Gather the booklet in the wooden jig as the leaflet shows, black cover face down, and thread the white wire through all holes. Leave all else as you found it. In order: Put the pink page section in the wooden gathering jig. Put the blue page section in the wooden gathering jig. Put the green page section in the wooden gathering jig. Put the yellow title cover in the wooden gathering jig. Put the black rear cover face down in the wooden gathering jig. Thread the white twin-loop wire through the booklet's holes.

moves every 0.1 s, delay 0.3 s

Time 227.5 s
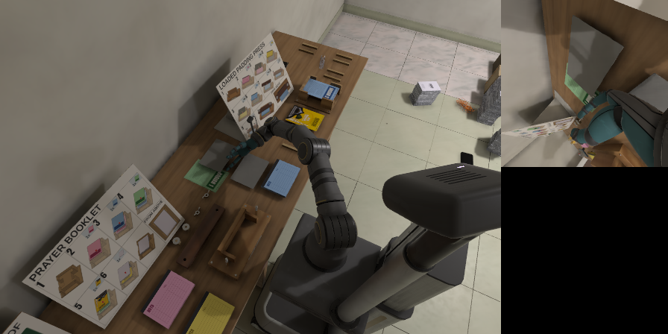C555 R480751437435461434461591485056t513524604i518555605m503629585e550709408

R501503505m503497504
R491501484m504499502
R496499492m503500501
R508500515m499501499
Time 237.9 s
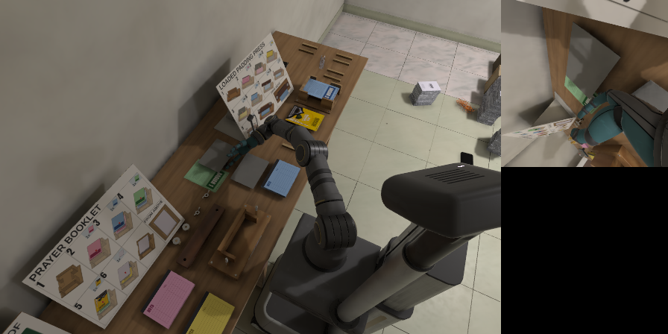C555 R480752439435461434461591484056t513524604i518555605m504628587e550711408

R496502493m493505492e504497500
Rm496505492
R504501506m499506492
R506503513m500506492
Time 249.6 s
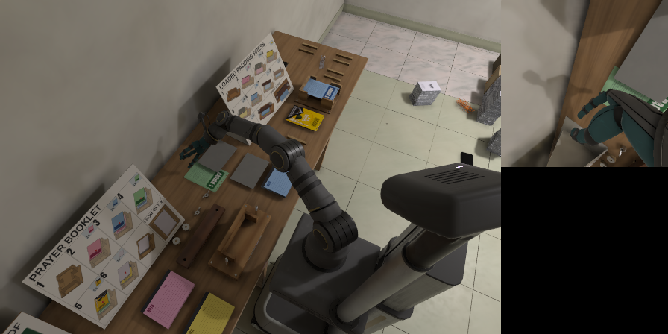C555 R435745430419499442491599512056t513524604i518555605m503629586e527698395

hold
R500500500500500499500 B500495500
B500483499
R501500502 B500469498
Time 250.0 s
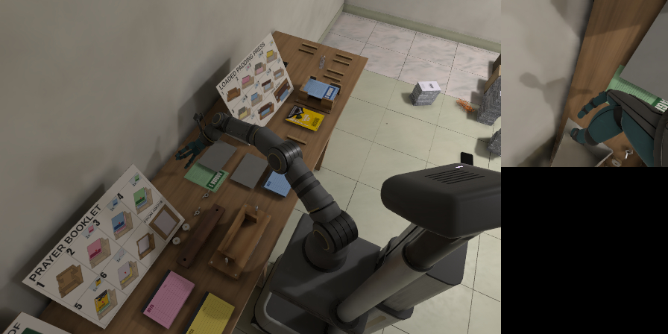C555 R431745429417502444492599514056t513523604i518555605m503629586e525698395

B500460497
B499462497
B499475498
hold
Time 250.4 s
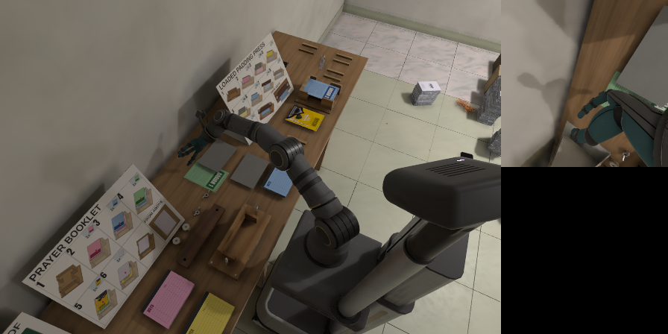C555 R433745433417503444493599515056t513523604i518555605m503629586e528698400

hold
hold
hold
hold
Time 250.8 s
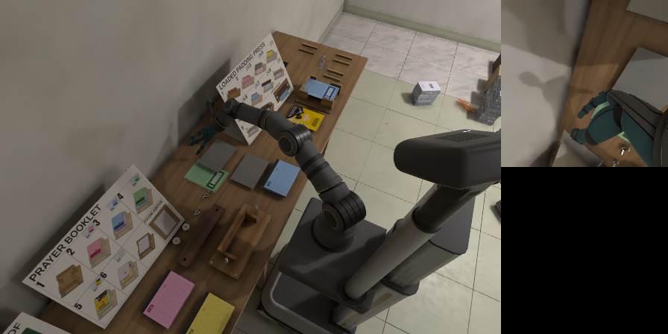C555 R441745446417502444493599514056t513523604i518555605m503629586e534698410

hold
R502504505
R504509511
R506514513
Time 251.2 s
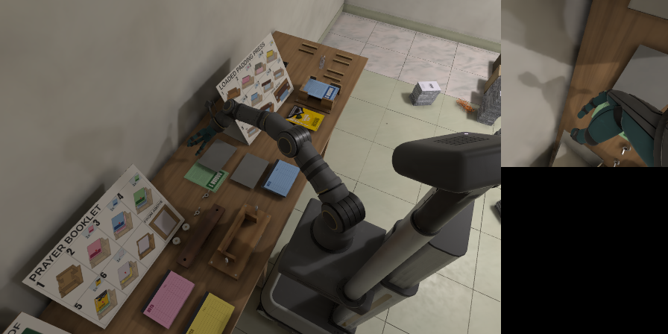C555 R440745446417502444493599514056t513523604i518555605m503629586e534698410

R506515510
R507511504
R507506500
R507502497
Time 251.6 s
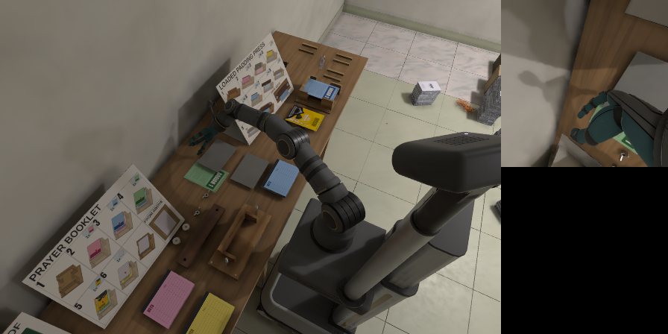C555 R441748449417503444493599514056t513523604i518555605m503629586e534702411

R507502497
R505501497
Rm499502497
Rm497504495
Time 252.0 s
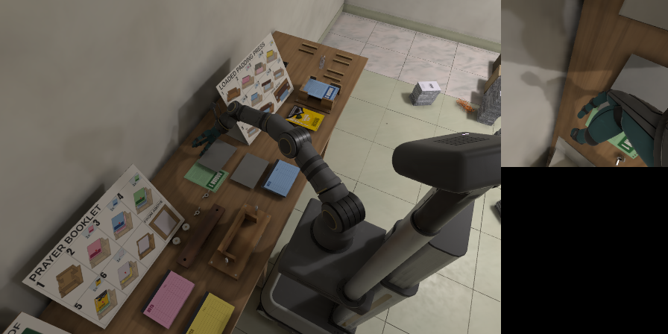C555 R444751449417502444493599514056t513523604i518555605m504628587e535702412

Rm496506493
Rm495506493
Rm495506491
R502501502m495507490
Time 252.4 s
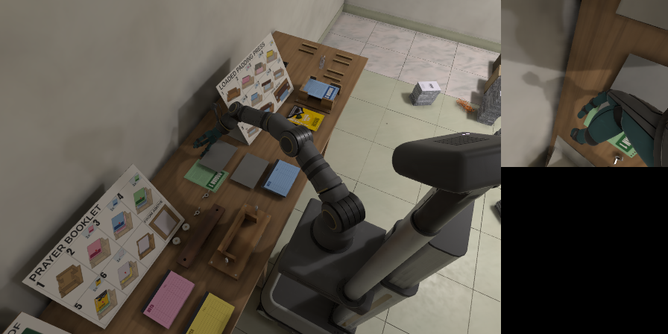C555 R445751449417502444493599514055t513523604i518555605m505627587e536700412

R503502500m495506491
R495502486m496505492
R488502474m498505492
R495502490m498505492
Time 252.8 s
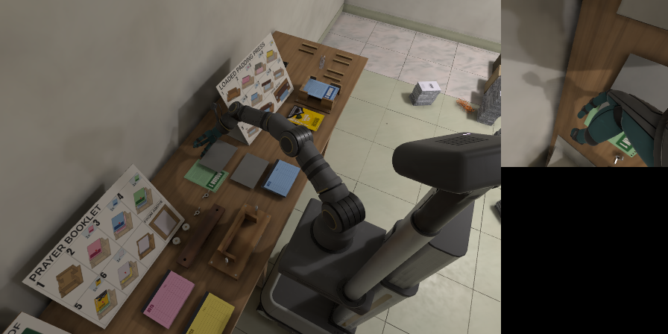C555 R445751449417502444493599515056t513523604i518555605m502629586e536700412

R508503515m499505492
R503503507m498505492
R493502485m501506492
R496502492m503506492
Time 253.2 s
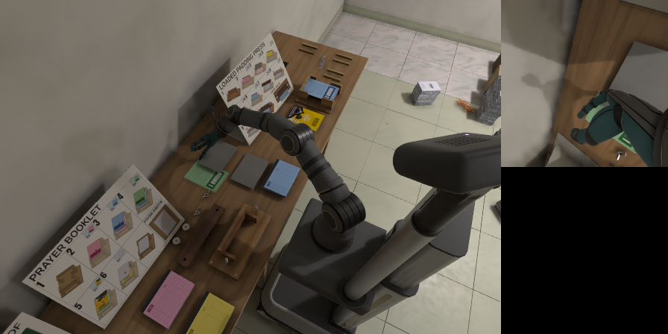C555 R443751445417503444493599515056t513523604i518555605m503629585e536696411

R507503514m501505492
R503504507m498505492
R493502486m497505492
R497502492m496505492
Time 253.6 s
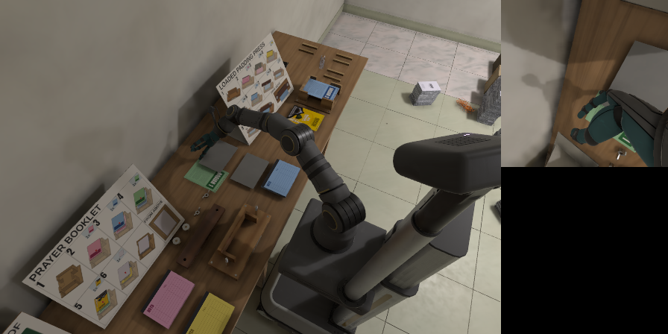C555 R443751444417503444493599515057t513524604i518555605m506631583e536696411

R507503514m492505492
R504503507m490505492
R493502486m493505492
R496502492m497505492
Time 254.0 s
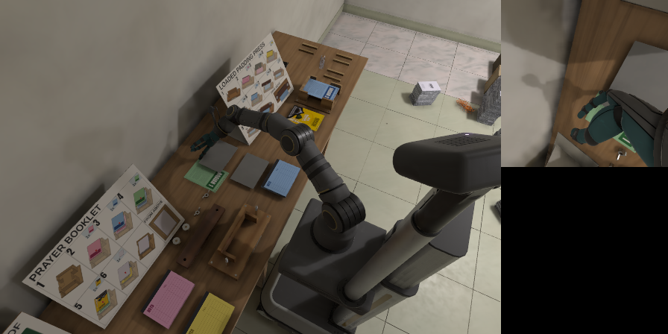C555 R443751444417503444493599515056t513524604i518555605m504630585e536696411

R507504513m499505492
R503505506m502502495
R493503486m507503495
R496502493m510503495
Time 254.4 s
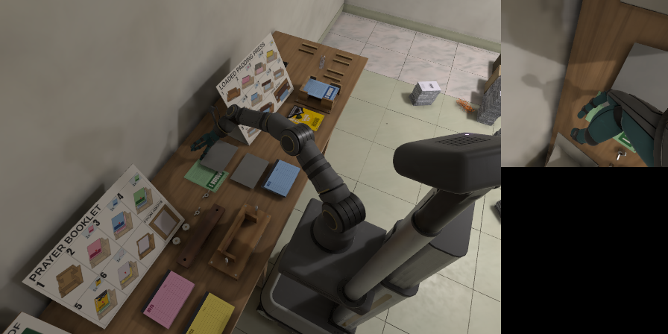C555 R443750444417503444493599516057t513524604i518555605m501631582e536696410

R507502514m508500501
R503502507m503495508
R492501485m497495508
R494500489m490495506
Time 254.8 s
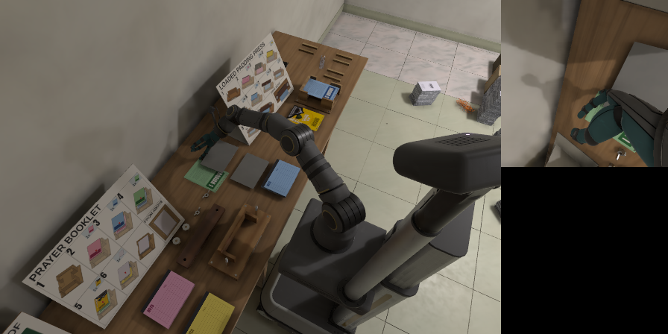C555 R443751444417503444494599515057t513524604i518555605m507630582e536696411

R508500514m493500500
R513500524m498504495
hold
Rm501503496
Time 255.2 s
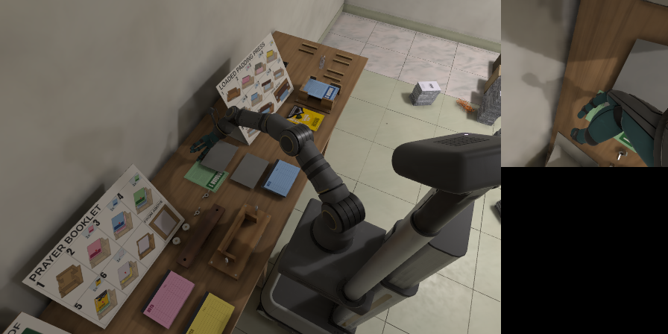C555 R443752444417503444493599514053t513524604i518555605m503624592e536696411

Rm502505494
Rm502506492
R501500499502498501500m502508490
R504500494509488506500m502508489
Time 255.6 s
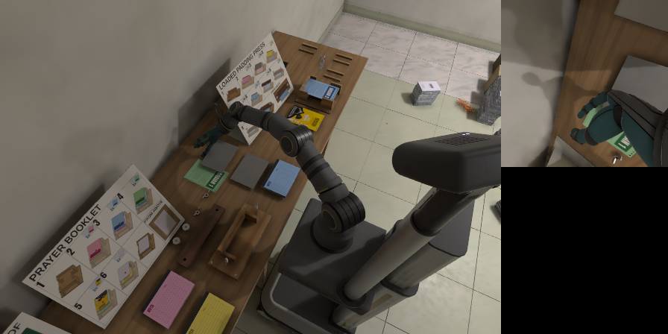C555 R446751449417502444493599514055t513523604i518555605m503627588e536700412

R508501488517477512500
R513504485522470516500m501507490
R516507486524469517500m500504496
R518510488525469518500m499500501
R519512490526469518500m497497505
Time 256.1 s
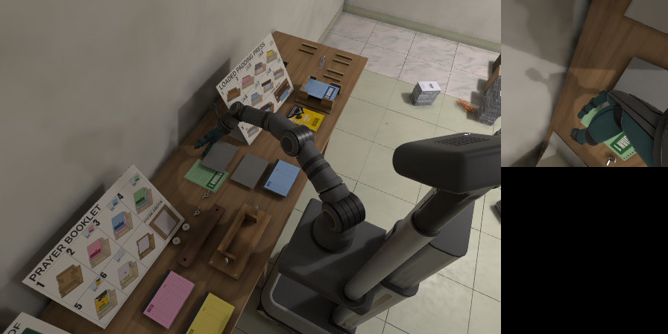C555 R447751446425503434484596522057t513523604i518555605m504630583e537700413

R520514493527470518500m495493508
R519514495526472517500m496492508
R515512499518481511500m500498502
R510508502m502503497
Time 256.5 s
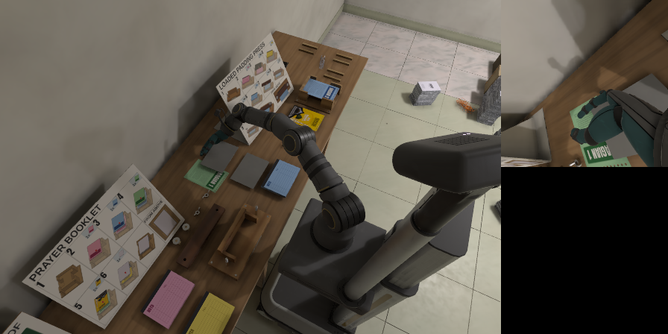C555 R455755441454514412452579538057t513524604i518555605m504631583e539703415

R505504502502498501500
Rm502505494
Rm500506492
Rm498506491
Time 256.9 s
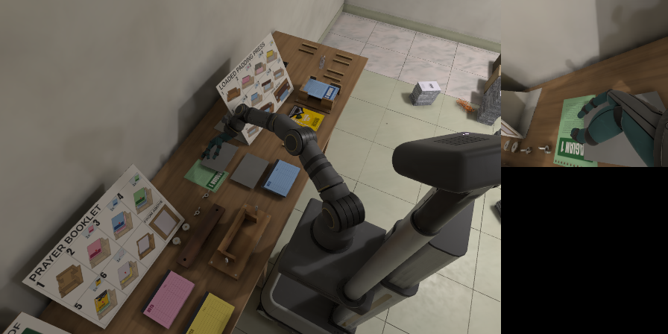C555 R461759440474530408431560540054t513524604i518555605m502625589e540705416

Rm496504493
R499500498m494501498
R491500484m493498503
R485500473m492494508
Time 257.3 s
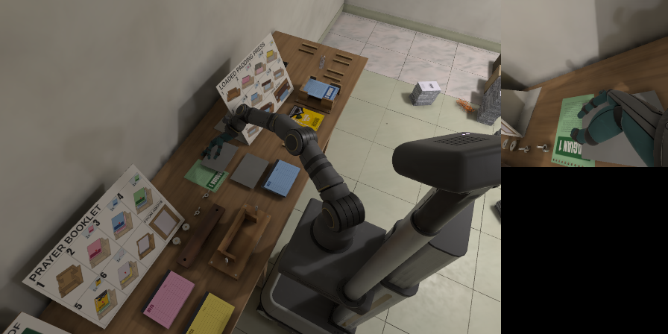C555 R461760440474531408430559540057t513523604i518555605m506631583e541705416

R495501490m492494508
R509501515m493494507
R504502507m495492509
R492501485m496496504
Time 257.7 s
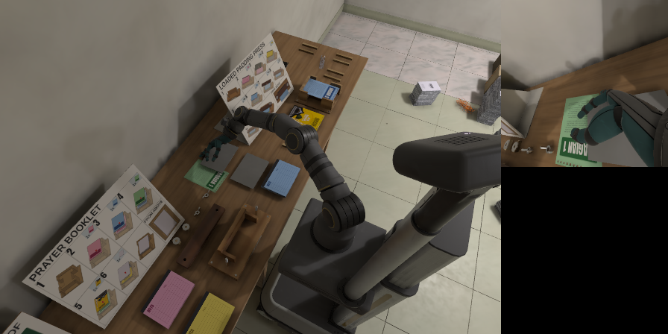C555 R460760437474531409430559540058t513524604i518555605m504632581e541701415

R496501491m498501498
R508501513m500506492
R503502504m504506492
R492501484m503506492
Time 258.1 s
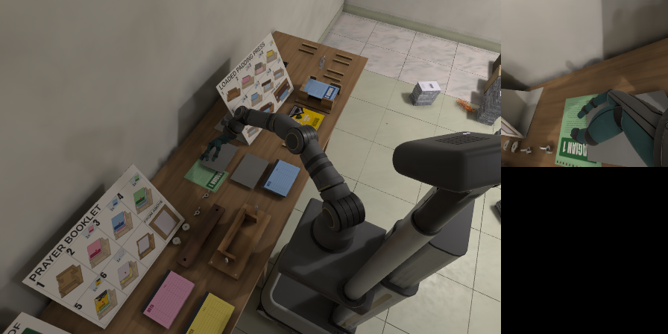C555 R459760436474531409430559540054t513524604i518555605m502625591e541702415

R496500492m502506492
R508499515m500506492
R504500507m498505492
R492500484m498501498
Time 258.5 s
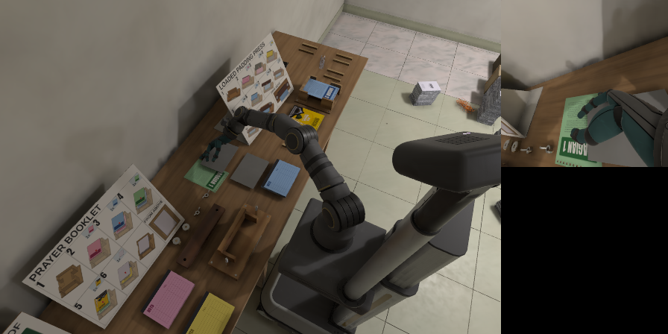C555 R459760436474531409430559540056t513523604i518555605m505629586e541702415

R496500491m496500499
R508500515m494501498
R504500508m493504493
R492500485m492505492
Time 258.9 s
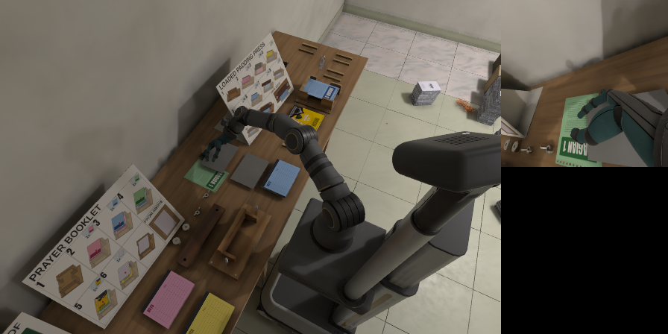C555 R460760437474531408430559540058t513524604i518555605m506633580e541702415

R496501492m492505492
R508501515m493503493
R504502508m495500499
R493502485m496499501
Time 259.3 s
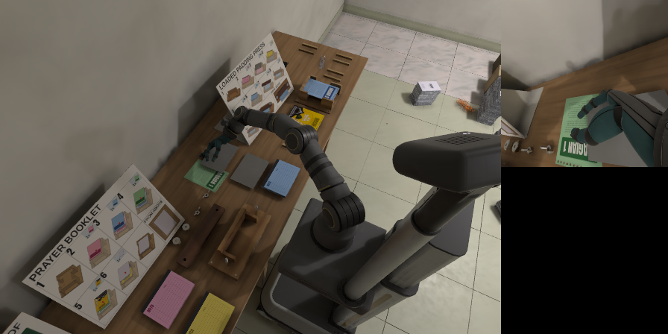C555 R459760436474531409430559540059t513524604i518555605m503634578e541701415

R495501489m497498502
R508501512m498497505
R512501521m499497504
R508501513m499500500
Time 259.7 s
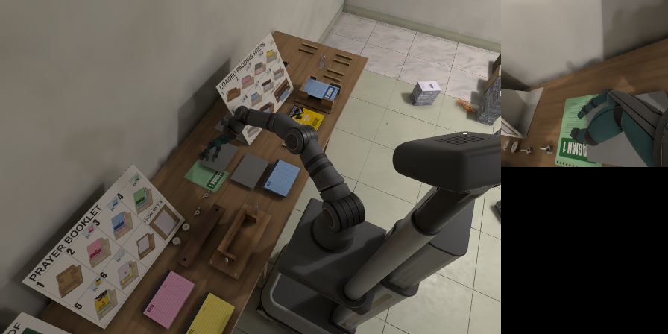C555 R459760436474531409430558540059t513524604i518555605m503636576e541701415

Rm498500499
Rm497499500
Rm496499500
R499499500497502499500m495496503
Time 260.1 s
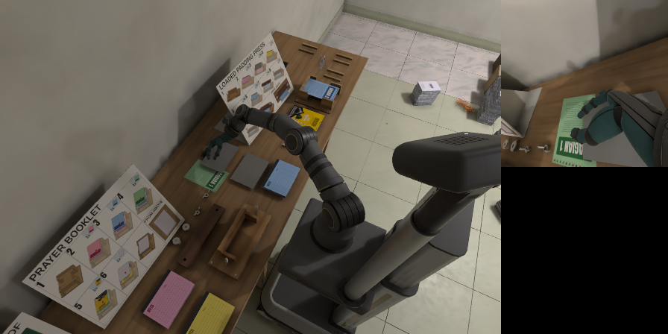C555 R461760440474531408430559540057t513524604i518555605m504631583e541704416

R491492501486512494500m494495505
R483485503474523488500m494495507
R479483506465532484500m495494507
R479484511463535483500m498495506
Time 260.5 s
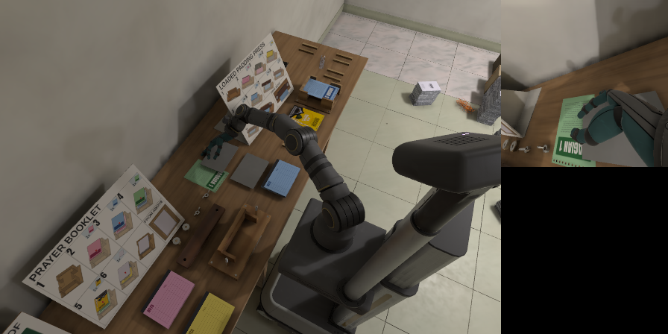C555 R461760440474531408430559540057t513523604i518555605m505630583e541705416

R481488516463536483500m502501500
R484491518466533485500m504505495
R493497515477523490500m504505494
R499500506489511495500m502505494
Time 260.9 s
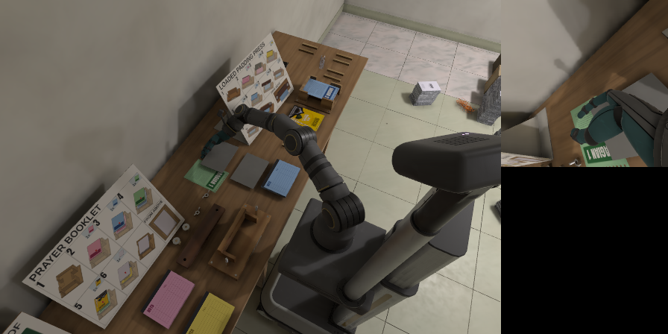C555 R454753443445504416456584532053t513523604i518555605m499623592e540704416

R492501482m501505494
R483500466
R497500494m500506492
R514502527m496506492
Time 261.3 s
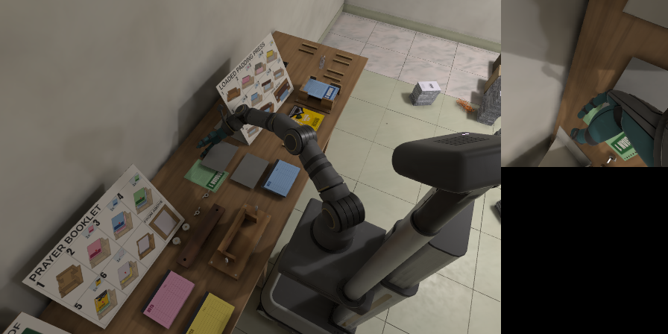C555 R449751448422490438477596514055t513523604i518555605m503626590e540702415

R504503511m489505492
R488503475m490505492
R495503487m491505492
R513504523m491504492
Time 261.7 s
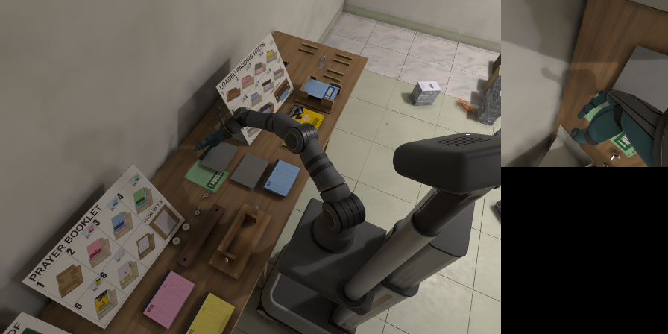C555 R448751447421491439478596514057t513523604i518555605m505630585e540700415

R505505510m488504491
R488503476m495505492
R495503487m502506492
R513504523m507506492
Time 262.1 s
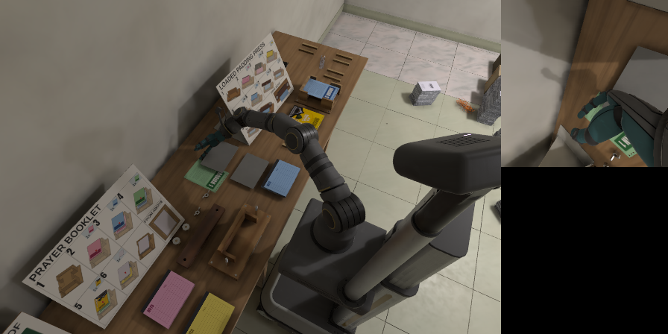C555 R448751446421491439477596515056t513524604i518555605m500629586e540700415

R504506509m507505492
R488503476m509505492
R494502487m506505492
R512503523m496504494
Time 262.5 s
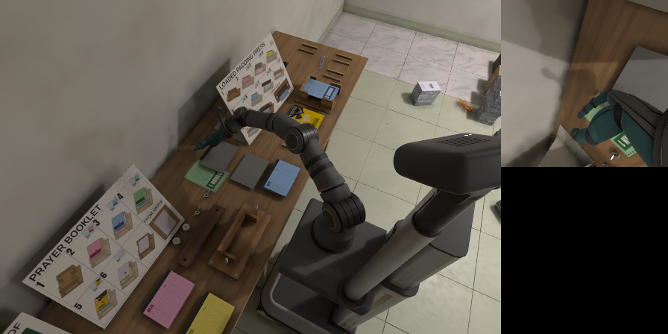C555 R448751446421491439478596515056t513524604i518555605m501630585e540700415

R506503512m486499500
R488502476m485498502
R494502487m485498502
R513502524m486496504
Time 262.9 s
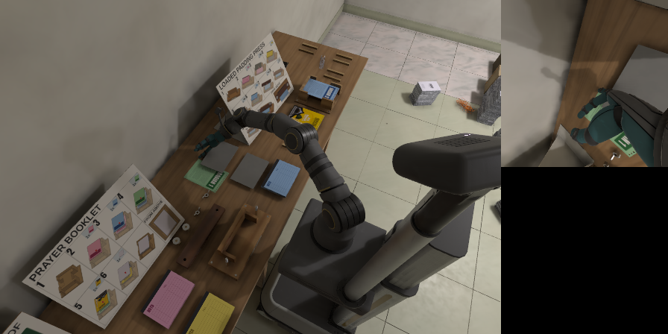C555 R448751446421491439478596514057t513524604i518555605m511631582e540700415

R504504508m485493507
R487501473m496495506
R490499479m508500502
R507502510m515500500
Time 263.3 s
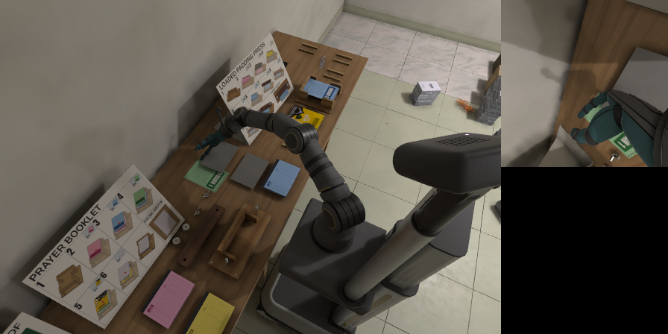C555 R448751447421491439478596515055t513524604i518555605m497626587e540700415

R510504523m514497503
R509502517m510503496
Rm498504495
Rm492502497
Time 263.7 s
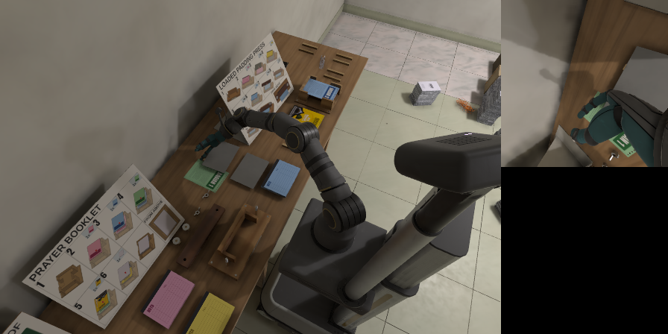C555 R448751445421493439479597516055t513523604i518555605m503627588e540698414

Rm487505494
Rm485505492
R500500500m485505492
R494501487501499500500m486504492
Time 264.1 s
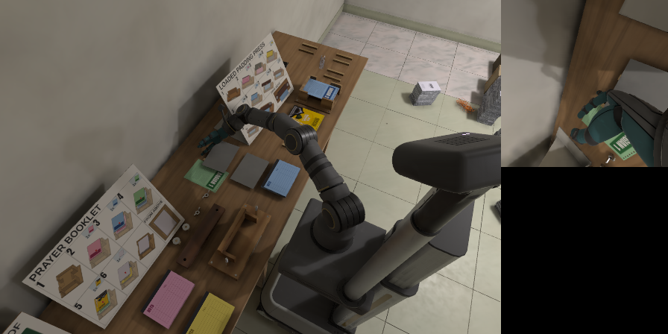C555 R450751449421491439478597514056t513523604i518555605m510628587e540702415

R483502464504496501500m492505492
R488503471504495501500m500505492
R509503513m509506492
R510506521m512505492
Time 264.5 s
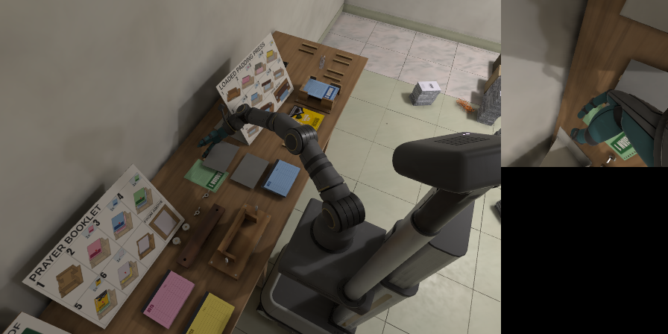C555 R449751448422490439477596514056t513523604i518555605m497628587e540701415

R493504489m515505492
R488502476m512505492
R505502509m502505492
R512502524m487505493
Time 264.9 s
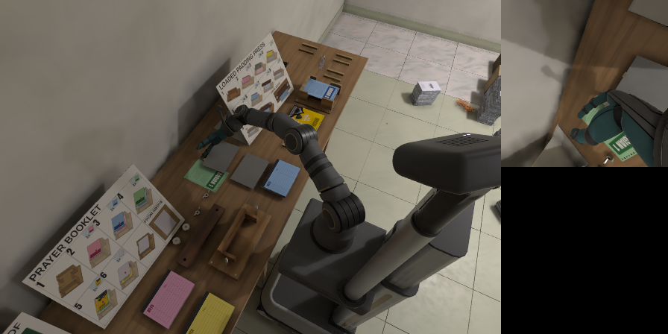C555 R450751447424493435476595518056t513523604i518555605m504629586e540701415

R495502491m485504494
R488502476m485502496
R506502508m485498501
R513503522m485495506
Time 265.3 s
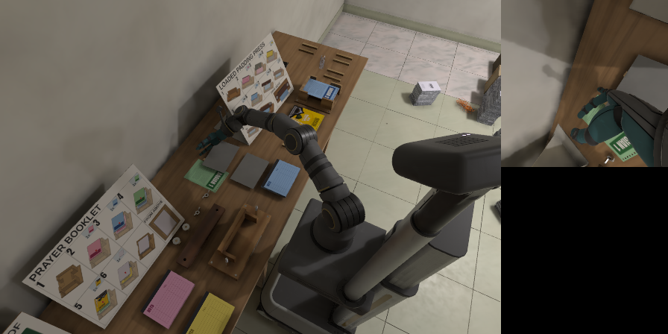C555 R449751447424492435475595517057t513524604i518555605m513631582e540702415

R495503489m485493507
R487501475m493494507
R505500509m502494507
R508504517m506494507
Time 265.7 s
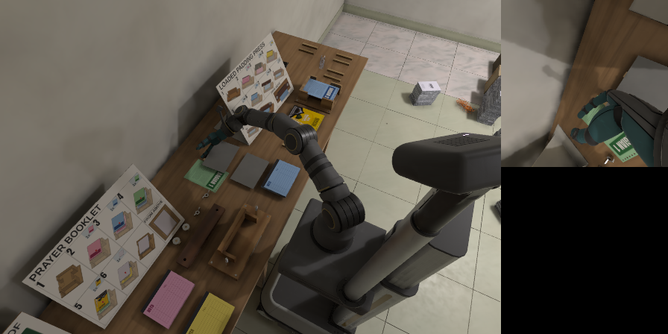C555 R449751446424492435475595518056t513524604i518555605m501628584e540702415

R492502487m510497503
R488499475m506505495
R506499510m501506494
R514500526
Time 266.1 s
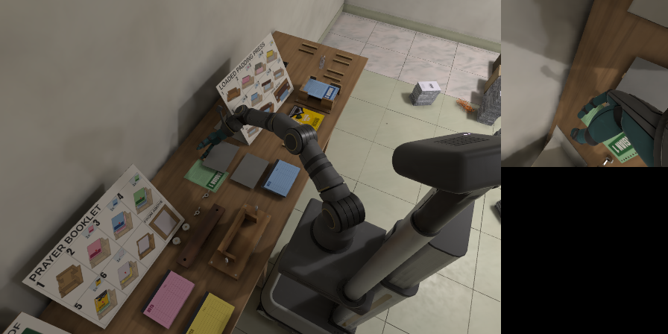C555 R450752447424493435476595518053t513524604i518555605m499622592e540702415

R495500490
R487500474m498503496
R505500509m497504494
R513501525m495505493
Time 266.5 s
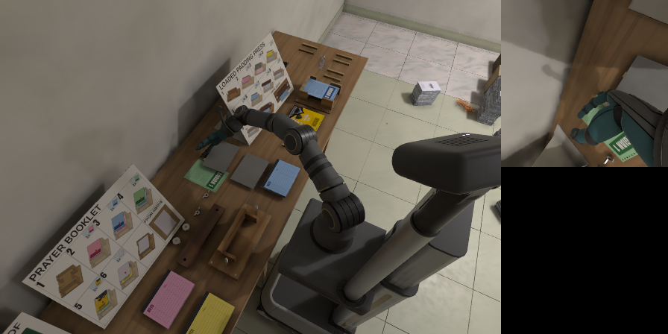C555 R450752448424492435475595517055t513523604i518555605m505627588e540702415

R495501491m495506492
R488501475m497506492
R506501509m498506492
R511504521499499500500m495502498
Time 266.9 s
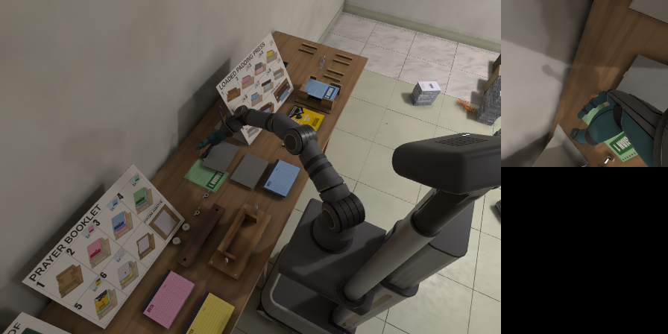C555 R450751447424492435475595517055t513523604i518555605m503627587e540702415

R494503490m494499503
R488502476m496499502
R505502509m497500500
R513502524m499502498
